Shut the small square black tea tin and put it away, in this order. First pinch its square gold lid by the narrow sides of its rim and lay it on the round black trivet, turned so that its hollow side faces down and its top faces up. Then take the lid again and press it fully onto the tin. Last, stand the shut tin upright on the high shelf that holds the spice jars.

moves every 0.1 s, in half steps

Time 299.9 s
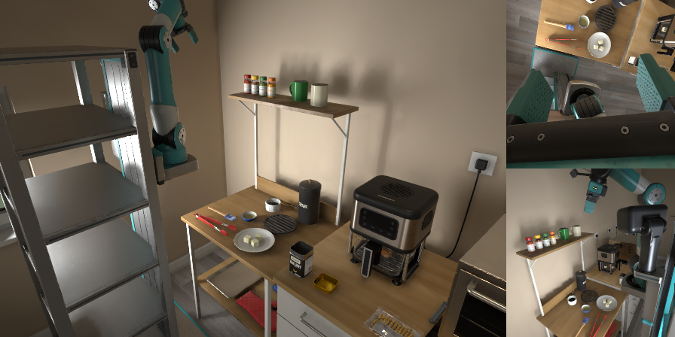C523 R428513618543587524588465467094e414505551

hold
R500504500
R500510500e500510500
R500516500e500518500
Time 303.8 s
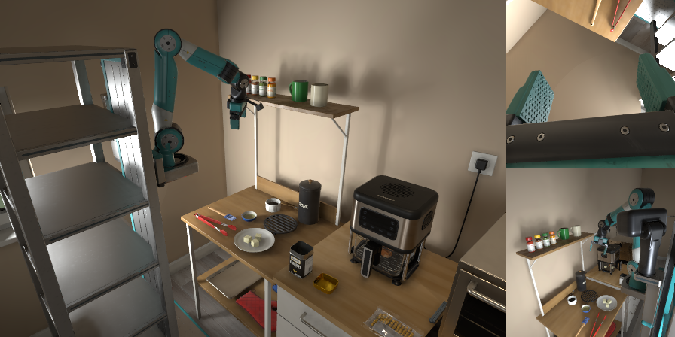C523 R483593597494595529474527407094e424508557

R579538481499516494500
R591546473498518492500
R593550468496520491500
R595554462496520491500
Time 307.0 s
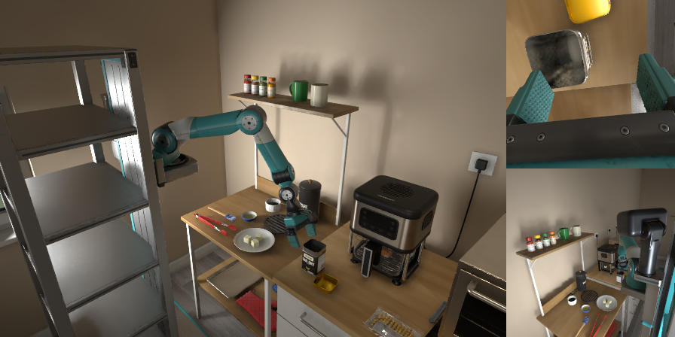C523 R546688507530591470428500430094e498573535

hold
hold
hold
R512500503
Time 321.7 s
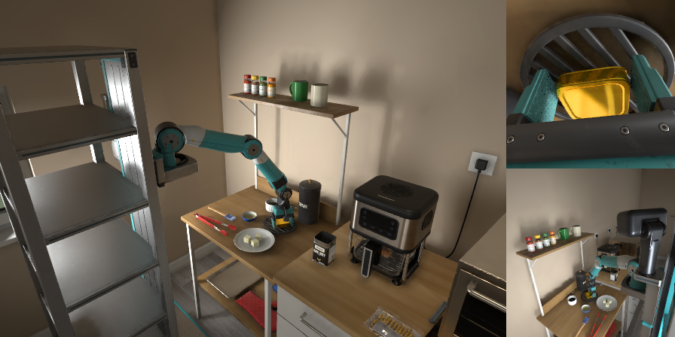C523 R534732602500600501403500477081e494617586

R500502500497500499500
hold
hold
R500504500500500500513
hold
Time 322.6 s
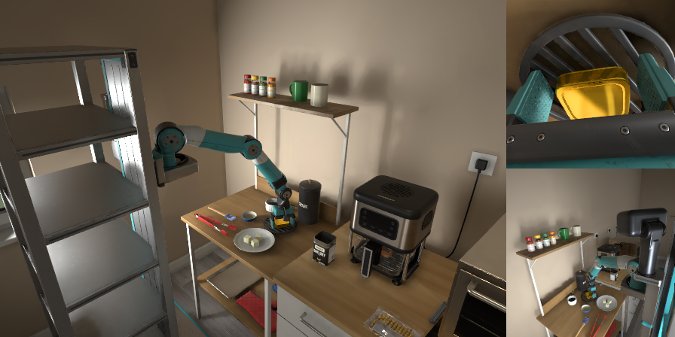C523 R534732602500600501403500477094e494618586

R499486503514500502500
R499478503522500505500
R501474502528500509500
R501474502533500509500
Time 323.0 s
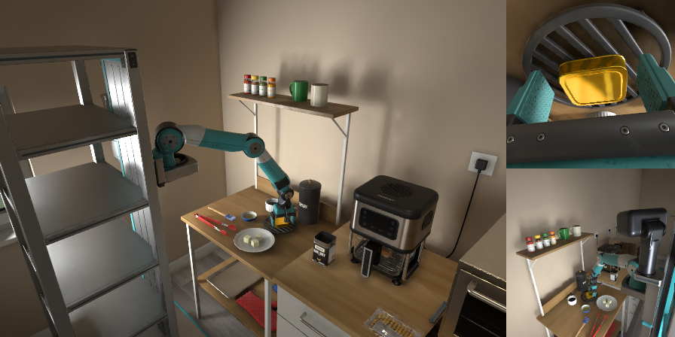C523 R534728603496598518403500477094e497613580

R499478498533500509500
R501478497532500507500
R501480497528500507500
R502486499520500504500
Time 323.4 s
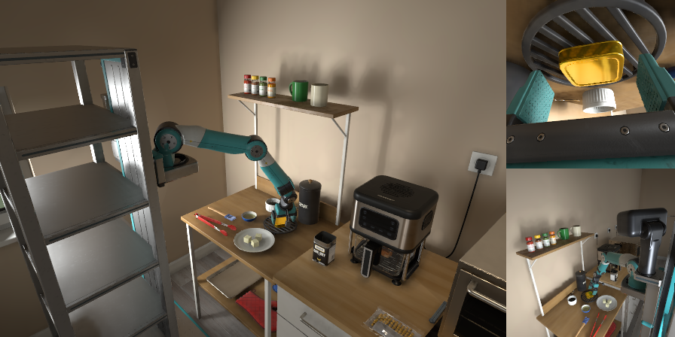C523 R534724603491592537403500477094e500613570

R502492499512500503500
R500498500
hold
hold
hold
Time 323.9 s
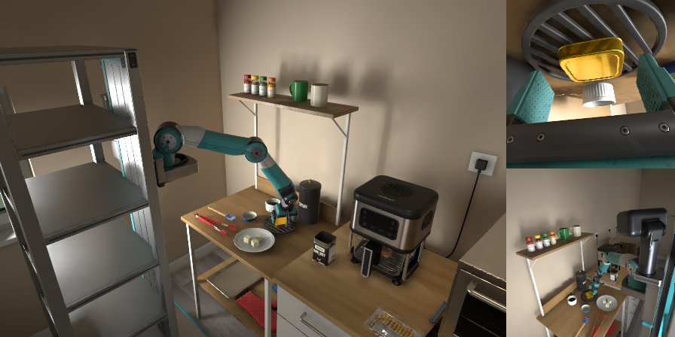C523 R535723603490591541403500477094e500614567

R497504512
R494510525
R491518537
R491522542
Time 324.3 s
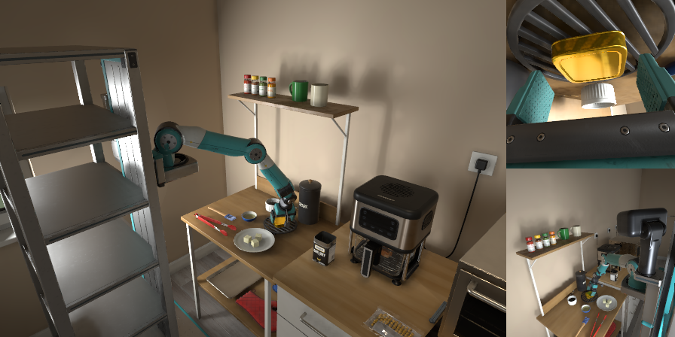C523 R533726608490591541403500477094e499616570

R491526537
R493524528
R496520515
R500512509
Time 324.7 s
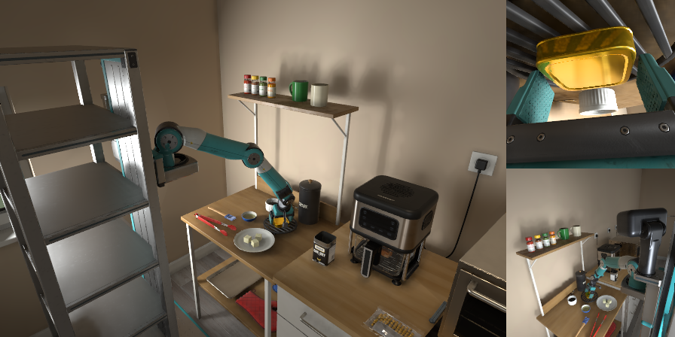C523 R532730613490591541403500477094e496623574

R499506503
hold
hold
hold
R500500500500500500460
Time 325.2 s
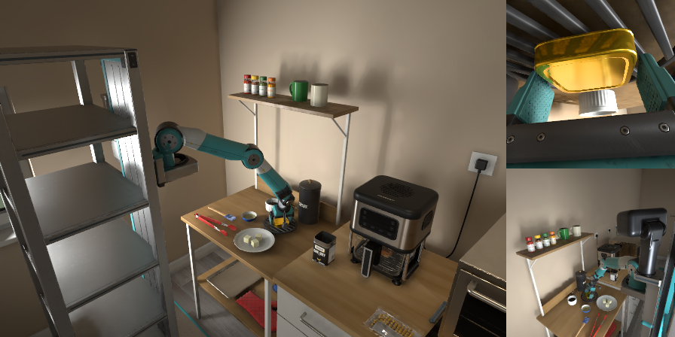C523 R532731613490591541403500477094e496624574

R500500500500500500460
R500500500500500500460
R500500500500500500490
R500500500500500500490
R500500500500500500490
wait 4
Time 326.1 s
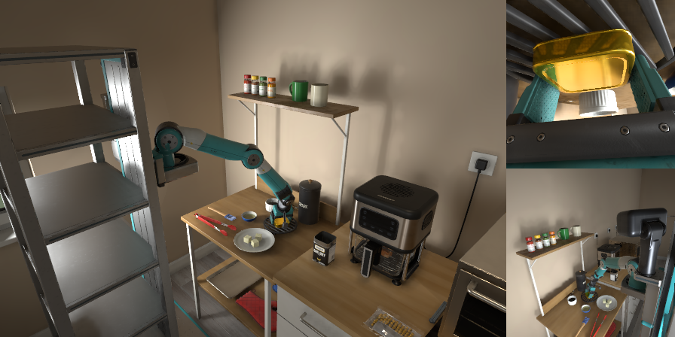C523 R532731614490591541403500477081e496624574

R501486493500506500500
R503468483500512500500
R509446463500522500500
R511434444500528500500
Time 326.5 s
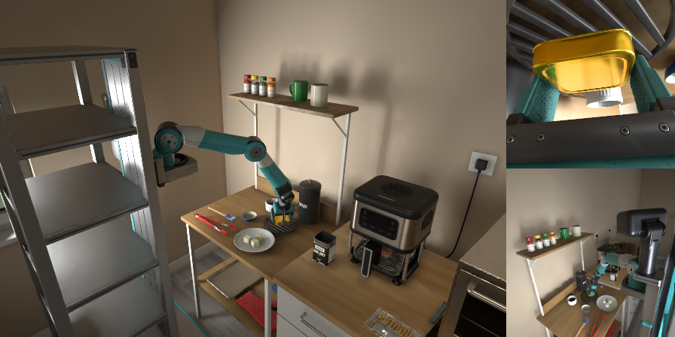C523 R533723608495591542401500488081e499615572

R514426427500534500500
R514430416500536500500
R515434409500538500500
R517438408500538500500
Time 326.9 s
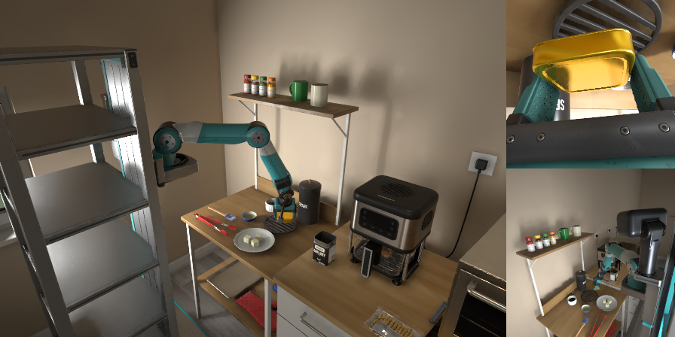C523 R536709591507591542401500515081e502596562

R519438405500538500500
R517444404500536500500
R516446402498536501500
R518450401498538501500
